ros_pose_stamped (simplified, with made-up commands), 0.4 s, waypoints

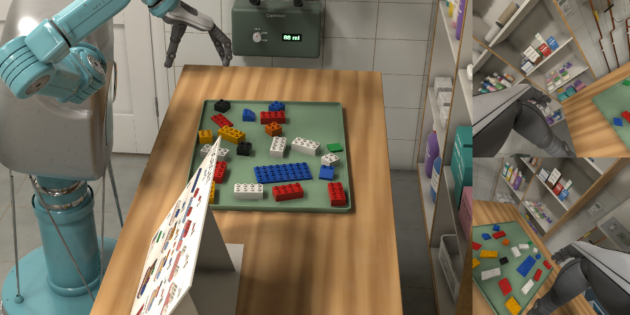R 370 -392 320, 0 0 -100, 100 0 0, 96, tips 15 -12 123, 21 106 124, 4 106 125. L 565 44 404, 0 0 -100, -100 0 0, 96, tips 15 12 123, 21 -106 124, 4 -106 125. Base. Camera 256 -1872 1036, 11 83 -54, 99 -14 -1
right_pose: {position: {x: 0.3696, y: -0.3916, z: 0.3204}, orientation: {x: 0.707, y: 0.707, z: 0.000, w: 0.000}}
right_gripper: {position: 0.0960}
right_thumb: {thumb_x: 0.0150, thumb_y: -0.0120, thumb_z: 0.1231}
right_index: {index_x: 0.0212, index_y: 0.1056, index_z: 0.1243}
right_middle: {middle_x: 0.0040, middle_y: 0.1063, middle_z: 0.1253}
left_pose: {position: {x: 0.5655, y: 0.0442, z: 0.4036}, orientation: {x: 0.707, y: -0.707, z: 0.000, w: 0.000}}
left_gripper: {position: 0.0960}
left_thumb: {thumb_x: 0.0152, thumb_y: 0.0120, thumb_z: 0.1231}
left_index: {index_x: 0.0212, index_y: -0.1056, index_z: 0.1242}
left_middle: {middle_x: 0.0041, middle_y: -0.1062, middle_z: 0.1253}
base: {forward: 0.0000, left: 0.0000, turn_left: 0.000}

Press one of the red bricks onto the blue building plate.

base: {forward: 0.0006, left: -0.0083, turn_left: -0.006}
